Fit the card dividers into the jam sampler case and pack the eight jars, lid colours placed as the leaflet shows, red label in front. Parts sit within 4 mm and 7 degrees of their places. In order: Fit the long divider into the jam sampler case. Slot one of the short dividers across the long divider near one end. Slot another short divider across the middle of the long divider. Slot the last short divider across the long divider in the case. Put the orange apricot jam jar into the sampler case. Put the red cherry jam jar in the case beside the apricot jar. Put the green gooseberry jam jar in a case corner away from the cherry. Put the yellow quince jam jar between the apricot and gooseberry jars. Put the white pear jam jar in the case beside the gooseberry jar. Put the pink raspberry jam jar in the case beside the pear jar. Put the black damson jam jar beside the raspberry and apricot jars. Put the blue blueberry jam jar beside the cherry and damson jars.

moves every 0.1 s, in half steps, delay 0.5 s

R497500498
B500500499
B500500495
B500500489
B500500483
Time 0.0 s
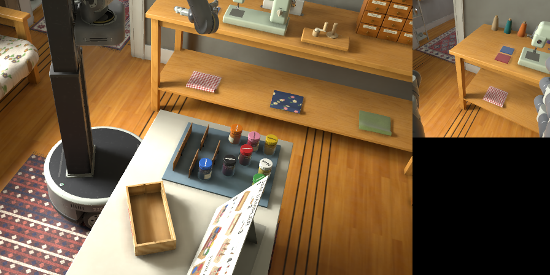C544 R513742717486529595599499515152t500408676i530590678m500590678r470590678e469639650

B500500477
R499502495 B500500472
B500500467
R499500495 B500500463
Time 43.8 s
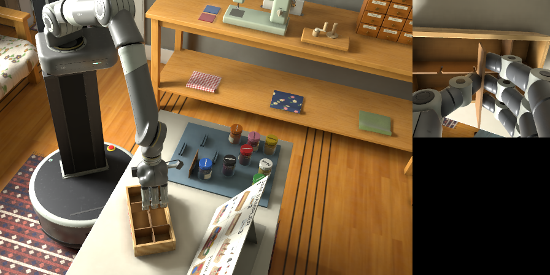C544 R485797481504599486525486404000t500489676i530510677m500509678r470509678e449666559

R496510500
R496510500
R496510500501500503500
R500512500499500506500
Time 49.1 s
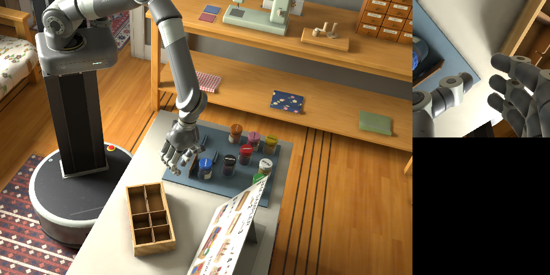C544 R505790522489599492417486445020t500477676i530520678m500521678r470521678e472668598

R520502540500536500500
R520504540500534500500
R523506540500534500500
R522506541500534500500
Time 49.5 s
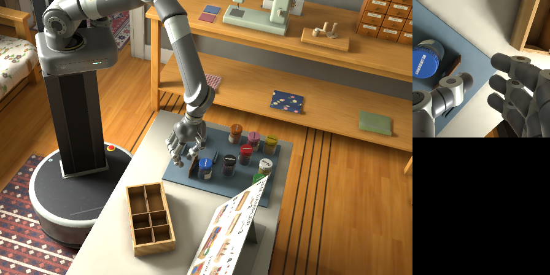C544 R510790531487599496406486469020t500477676i530520678m500521678r470521678e475670605

R520508540502534501500
R519508538502534501500
R518516532500528500500
R513528524500520500500
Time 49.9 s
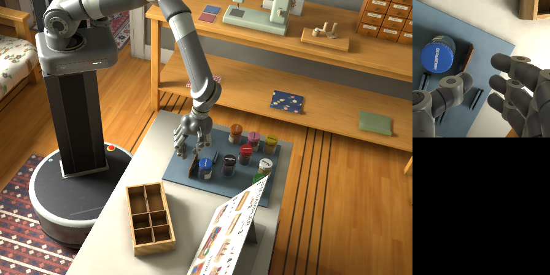C544 R515790540486599499401486496020t500477676i530520678m500521678r470521678e477673611

R506528513500512500500
R502514504
hold
hold
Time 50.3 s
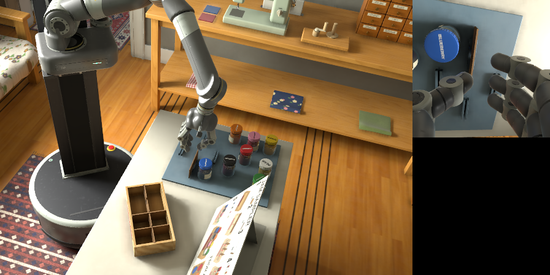C544 R519792548486599503403486521020t500477676i530520678m500521678r470521678e479676617

hold
R500524500
R500546500
R500560500
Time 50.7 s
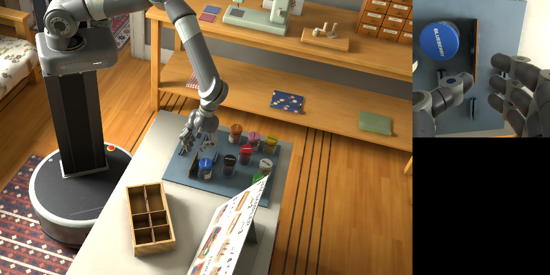C544 R520796550486599504405486526020t500477676i530520678m500521678r470521678e480679617

R500560500
R500554500
R500546500
R500528500
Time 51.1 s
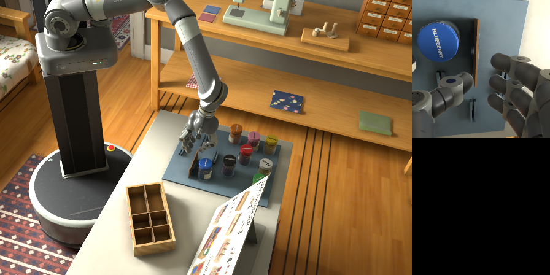C544 R520800550486599504405486526020t500477676i530520678m500521678r470521678e481682617

hold
hold
hold
Rt500504500i500497500m500495500r500496500
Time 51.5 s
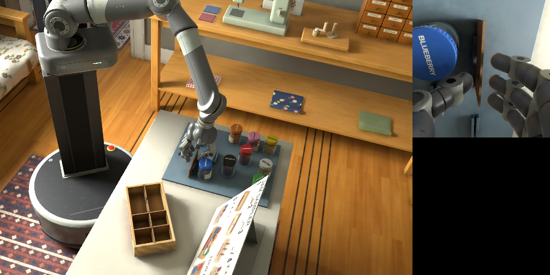C544 R520812550486599504405485526020t500477676i530520678m500521678r470521678e483689615

Rt500505500i500496500r500495500
Rt500505500m500494500
Rt500505500i500496500m500494500r500495500
Rt500505500i500496500m500494500r500495500
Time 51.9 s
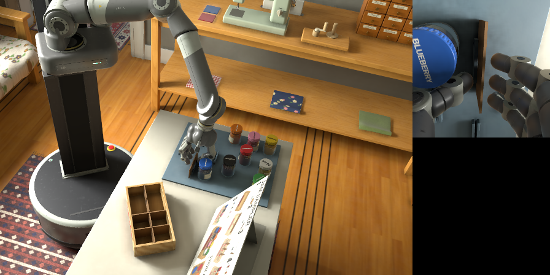C544 R520813550486599504404486526020t500477676i530520678m500521678r470521678e483690614

Rt500505500i500496500m500494500r500495500
Rt500505500i500496500m500494499r500495500
Rt500505500i500496500r500495500
Rt500500499i500496501m500499500r500495500
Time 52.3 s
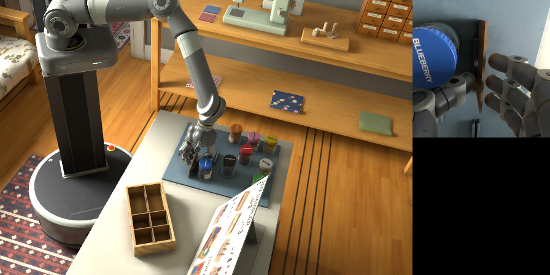C544 R520813550487599504404486526009t500482676i530516678m500514678r470516678e483690615

Rt500499500i500496501r500499500
Rt500503499i500500499m500498499r500499499
Rt500511496i500498498m500495498r500496498
Rt500517493i500495497m500491497r500493497
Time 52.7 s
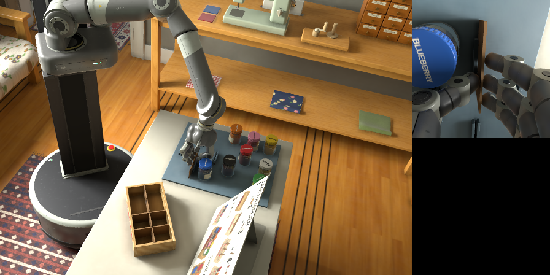C544 R520813550487599504404486526000t500486676i530512678m500510679r470510678e483690615

Rt500520490i500491496m500489495r500490496
R500498500t500519491
R500484500i500491496r500490496
R498464499m500489495
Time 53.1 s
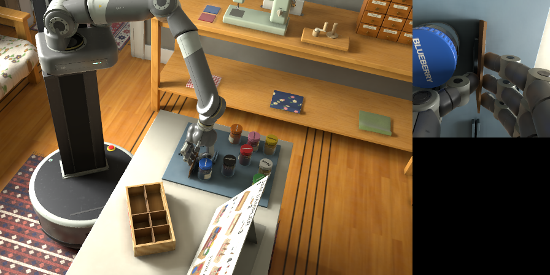C544 R520813550487599504404486526000t500487676i530510678m500509678r470509678e483690615

R498444499
R497430501500498500500
R491424492500490500500
R482428480500478500500
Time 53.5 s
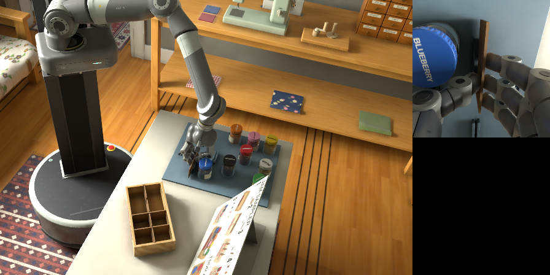C544 R520811550486599504404486526000t500488676i530510677m500509678r470508678e483688615

R477456472502470501500e486466492
R473486467501466503500e492482486
R473502467499464502500
R473502467500464500500
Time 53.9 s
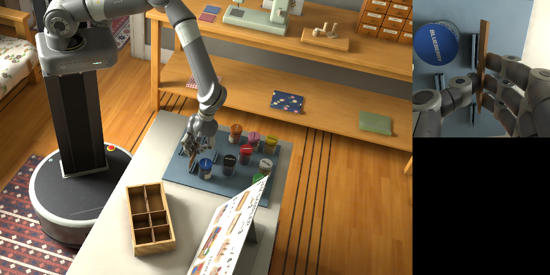C544 R519796549487599503403487523000t500488676i530510677m500509678r470508678e479678617

R469502467500466500500
R470502468500466500500
R472504469500464500500
R470504468500464500500
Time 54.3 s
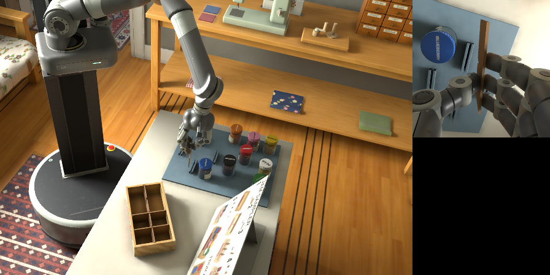C544 R514790542486599500401486497000t500488676i530510677m500509678r470508678e477672614

R473502467500464500500
R471502466499464502500
R470502468500464500500
R472502469500466500500
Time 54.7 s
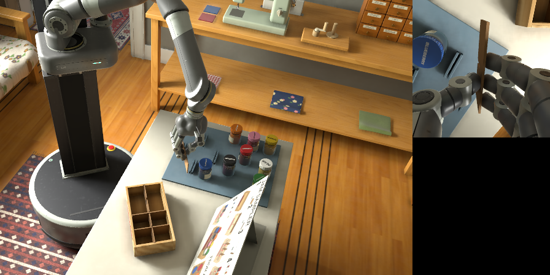C544 R507791535487599496405486470000t500488676i530510677m500509678r470508678e474668608

R470502468500466500500
R471502466500464500500
R471504466498464499500
R470504468498464499500
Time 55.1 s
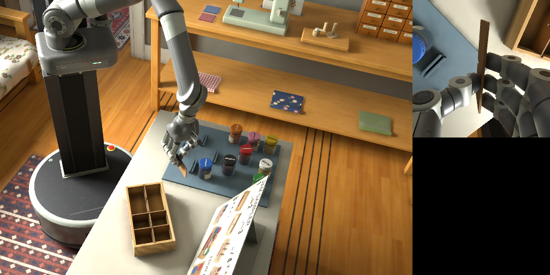C544 R501791528488599493418486445000t500488676i530510677m500509678r470508678e471664602

R470502468500464500500
R470502468500466500500
R471502466500466500500
R470502468500464500500
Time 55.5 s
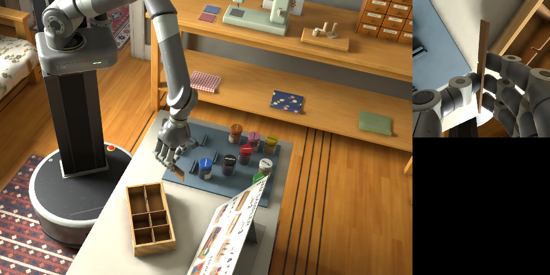C544 R495791520491599489436486425000t500488676i530510677m500509678r470508678e467660595

R470502468500464500500
R471502466501466498500
R471504466500466500500
R470504468500464500500
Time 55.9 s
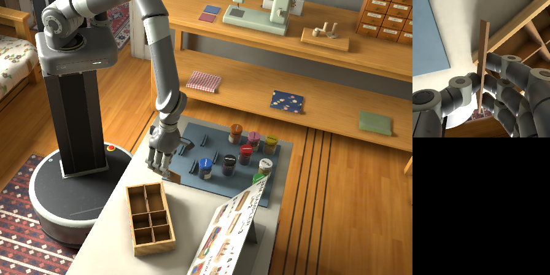C544 R489791512494599487459486410000t500488676i530510677m500509678r470508678e462657587

R470502468500464500500
R471502466498466499500
R472504469501466498500
R474510470501468498500
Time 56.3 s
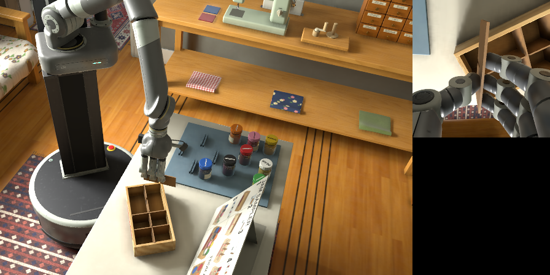C544 R483792505498599486485486402000t500488676i530510677m500509678r470508678e455655578

R481524477500478500500
R490536489500488500500
R497526498500494500500
R498510499
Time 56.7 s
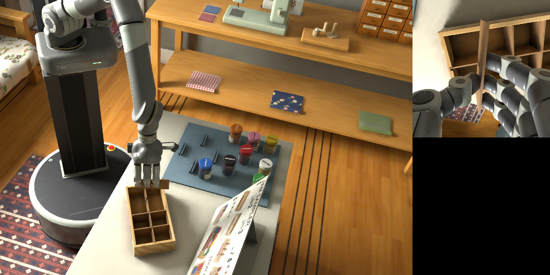C544 R477792498502599486513486402000t500488676i530510677m500509678r470508678e447653570

hold
hold
R500510500502498492500
R500516500504496486500
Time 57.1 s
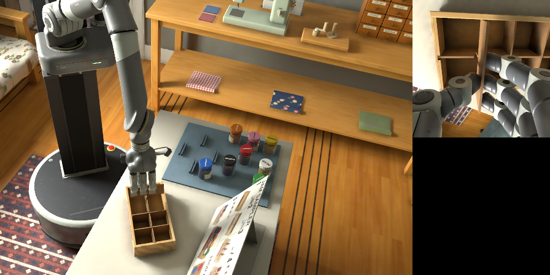C544 R474797494503599487525486404000t500488676i530510677m500509678r470508678e445656564

R494516499
R494512499500498496500
R497510501
R494508499
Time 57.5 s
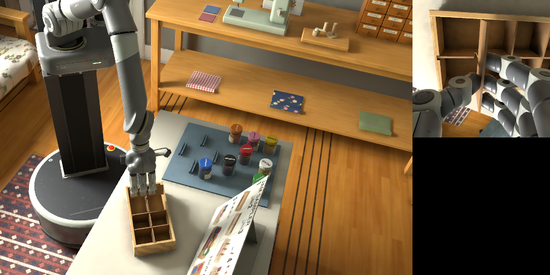C544 R474798494506599487525486404000t500488676i530510677m500509678r470508678e443656562

R496510500501500503500
R500512500499500506500
R504514500498500508500
R506516501498500511500
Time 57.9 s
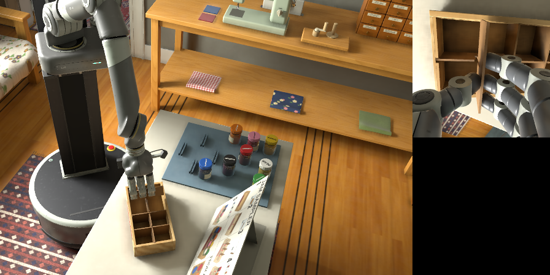C544 R473800494510599489526486404000t500488676i530510677m500509678r470508678e439656558

R504520500
R503522502
R500524500
R500524500
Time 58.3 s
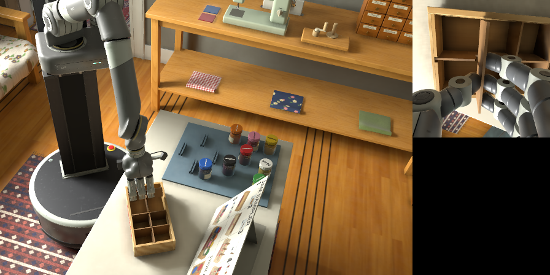C544 R473803494507599488527487405000t500488676i530510677m500509678r470508678e442659559

R500526500
R500526500
R500526500t500517492i500490496m500488495
R500522500
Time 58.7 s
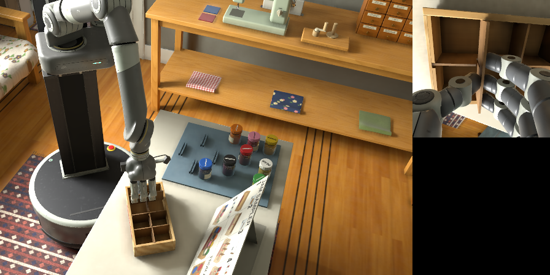C544 R474807494504599488527487405000t500488676i530510677m500509678r470508678e446662559

hold
hold
R499504502
hold
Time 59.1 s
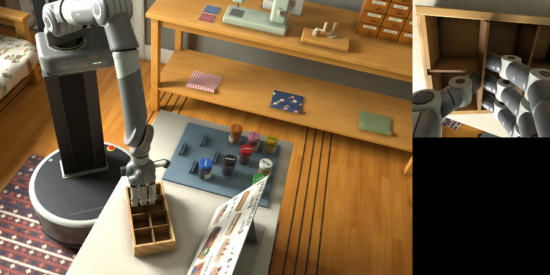C544 R474812494504599488527487405000t500488676i530510677m500509678r470508678e447666557

hold
hold
Rt500509496i500495498m500494497r500495498
Rt500499500i500499500m500499500r500499500
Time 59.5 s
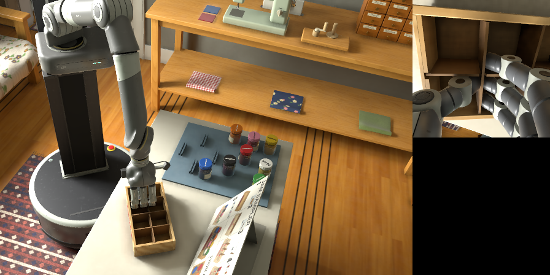C544 R474814494504599487527487405000t500488676i530510677m500509678r470508678e447667557

Rt500498500i500502500m500501500r500502500
Rt500498500i500503500m500503500r500503500
Rt500497500i500504500m500504500r500504500
Rt500492500i500508500m500510500r500509500
Rt500492500m500509500r500509500
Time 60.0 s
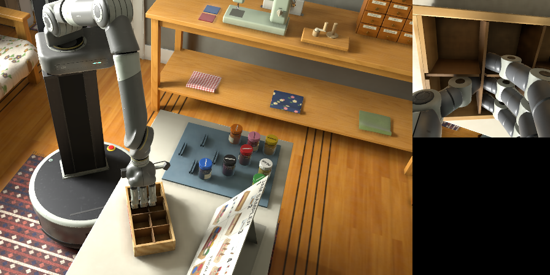C544 R474814494504599487527487405000t500487676i530510678m500509678r470509678e447667557

Ri500506500
hold
hold
R502492501r500501500
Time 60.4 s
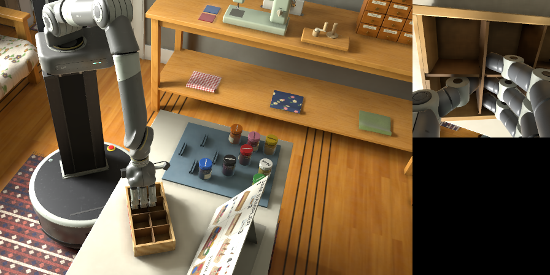C544 R474814494504599488527487405007t500484676i530515678m500514678r470513678e447667557

R503478502
R508464510499502497500
R517452518500502496500
R521452522500502496500
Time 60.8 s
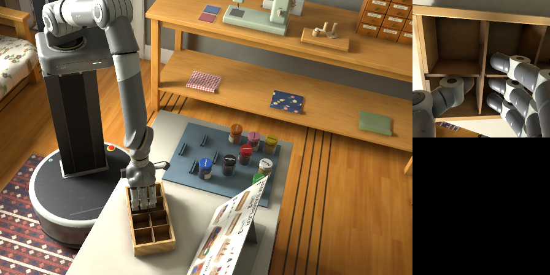C544 R474814494504599488527487405020t500478676i530520678m500520678r470520678e447667557

R521462522501504494500
R515478518
R507492507
R502500501
